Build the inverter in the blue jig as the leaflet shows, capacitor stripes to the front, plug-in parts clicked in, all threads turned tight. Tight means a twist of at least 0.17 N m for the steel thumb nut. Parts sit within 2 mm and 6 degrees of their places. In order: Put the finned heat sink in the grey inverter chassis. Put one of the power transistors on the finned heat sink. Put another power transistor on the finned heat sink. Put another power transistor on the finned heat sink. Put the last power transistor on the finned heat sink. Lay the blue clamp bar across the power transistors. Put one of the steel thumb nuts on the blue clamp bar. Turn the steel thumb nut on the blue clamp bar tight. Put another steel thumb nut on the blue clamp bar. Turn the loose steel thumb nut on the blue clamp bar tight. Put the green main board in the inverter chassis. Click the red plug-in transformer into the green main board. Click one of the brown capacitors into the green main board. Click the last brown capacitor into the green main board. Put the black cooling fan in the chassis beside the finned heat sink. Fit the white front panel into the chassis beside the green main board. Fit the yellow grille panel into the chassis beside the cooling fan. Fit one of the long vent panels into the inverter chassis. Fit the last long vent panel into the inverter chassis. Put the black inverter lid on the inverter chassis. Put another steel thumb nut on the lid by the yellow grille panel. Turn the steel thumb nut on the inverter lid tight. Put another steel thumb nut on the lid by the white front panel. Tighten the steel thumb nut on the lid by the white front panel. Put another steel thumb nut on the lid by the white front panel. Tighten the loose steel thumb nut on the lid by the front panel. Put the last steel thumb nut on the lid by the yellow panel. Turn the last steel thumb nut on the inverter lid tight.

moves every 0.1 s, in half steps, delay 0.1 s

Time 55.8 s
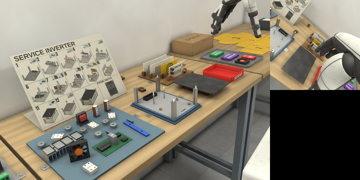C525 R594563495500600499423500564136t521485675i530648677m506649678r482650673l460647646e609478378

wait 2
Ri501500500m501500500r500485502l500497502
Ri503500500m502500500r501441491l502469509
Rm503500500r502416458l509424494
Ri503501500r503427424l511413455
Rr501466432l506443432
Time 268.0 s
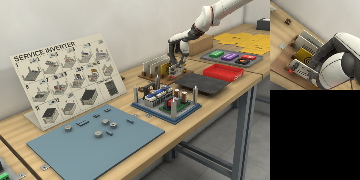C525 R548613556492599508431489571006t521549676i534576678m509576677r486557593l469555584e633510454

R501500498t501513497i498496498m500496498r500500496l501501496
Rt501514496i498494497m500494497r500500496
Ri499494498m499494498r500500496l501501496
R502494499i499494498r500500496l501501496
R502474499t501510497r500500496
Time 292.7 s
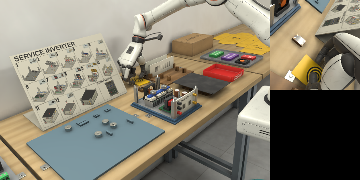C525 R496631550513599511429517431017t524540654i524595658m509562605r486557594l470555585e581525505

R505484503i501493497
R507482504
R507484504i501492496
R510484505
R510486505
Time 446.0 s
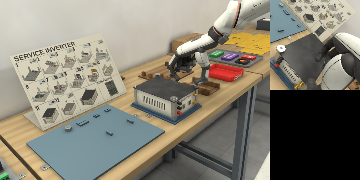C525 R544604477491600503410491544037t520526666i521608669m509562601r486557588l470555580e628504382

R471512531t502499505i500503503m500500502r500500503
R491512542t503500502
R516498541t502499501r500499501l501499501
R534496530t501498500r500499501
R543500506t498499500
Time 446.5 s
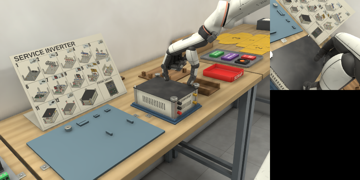C525 R539604485491600503410491543046t523521677i521613678m509562605r486558593l469556584e623503390

R546500485
R533500463t497490501
R513502452t501489501m500500501
R486502452499500498500t505489501
R464504462t509495500
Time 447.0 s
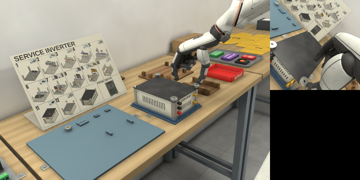C525 R548603482490599504411489543047t514520676i521613678m509562605r486557594l470555584e627503383

R455504488t509501500
R456502513t506505500
R472500533t501505500
R494498543t499505500
R518498541t497504500
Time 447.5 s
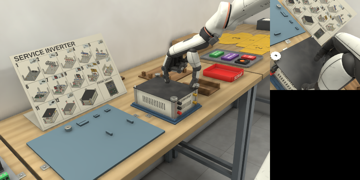C525 R538604481491600504410491543051t525516677i521613678m509562606r486557594l470555584e625503387

R536498529t494503500
R543500506t495500500
R543500483t495495500
R531500464t498493500
R511502453t501491501
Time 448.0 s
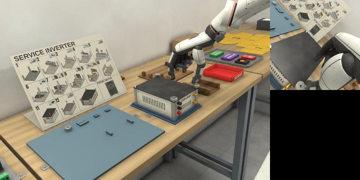C525 R546604486490599504411489543040t518526676i521613678m509562606r486557594l470555584e625503387

R487502454t505492501
R467502464t509496501
R455502488t510502501
R453502511t507506500
R470502534t503507500
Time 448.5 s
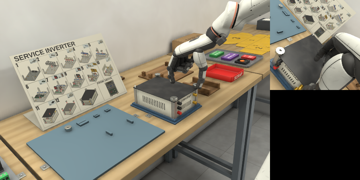C525 R542604477491600504410490543053t522513677i521613678m509562606r486557594l470555584e628504383

R492498544t500505500
R517498539t498503500
R535498527t497501500
R543500506t497499500
R544500485t496495500
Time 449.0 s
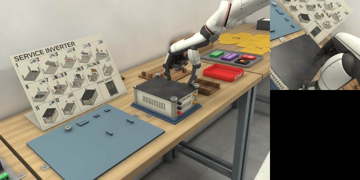C525 R541604487491599504410490543042t525525677i521613678m509562606r486557594l470555584e623503390

R531500464t498492500
R511500451t501491500
R486502452t505491501
R467504464t509496501
R455504488t509502501
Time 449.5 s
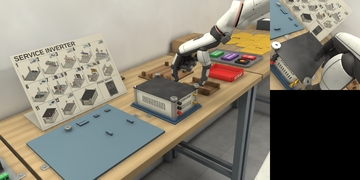C525 R546604479490599505410489543052t515514676i521613678m509562606r486557594l470555584e628504382

R454500513t506506500
R471500531t503506500
R493498541t499504500
R515498539t497503500
R534498530
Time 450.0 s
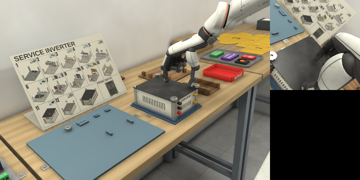C525 R538604483491600504410491543048t525518677i521613678m509562606r486557594l470555584e624503389

R545500506
R545500483t498497500
R529500464t499494500
R510500454t502492500
R484502453t506492501
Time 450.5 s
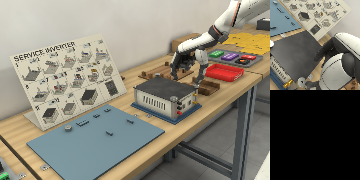C525 R547604484490599505411489543042t516524676i521613678m509562606r486557594l470555584e626503385

R465504464t509497501
R455504488t509503501
R455500511t505506500
R471500531t502505500
R494498543t499504500
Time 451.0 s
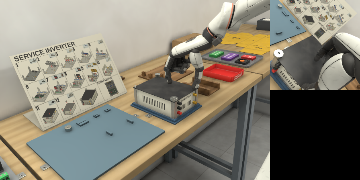C525 R539604479491600504410491543050t524516677i521613678m509562606r486557594l470555584e627503385

R516498541t497502500
R533498528
R543500506
R546500485t497496500
R531500464t499493500
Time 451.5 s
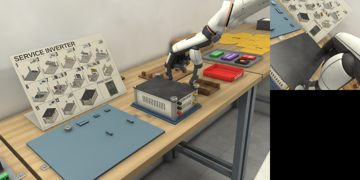C525 R543604487490599504411490543042t522525677i521613678m509562606r486557594l470555584e624503390

R511500451t501492500
R486502452t505492501
R466502462t509497501
R455502488t509503501
R456500513t506506500
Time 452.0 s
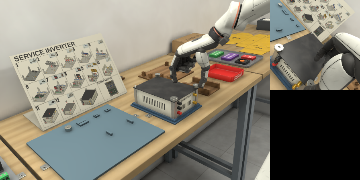C525 R544604478491599504410490543055t519512677i521613678m509562606r486557594l470555584e628504382

R472500533t502505500
R491500542t499504500
R515498539t497502500
R535498527
R545498506t497499500
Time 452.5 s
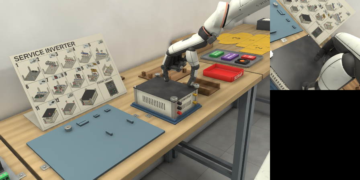C525 R539604485491600504410490543046t524520677i521613678m509562606r486557594l470555584e623503390

R546500485
R531500464t499493500
R514502454t502491500
R502502464t505492500
Rt508496501
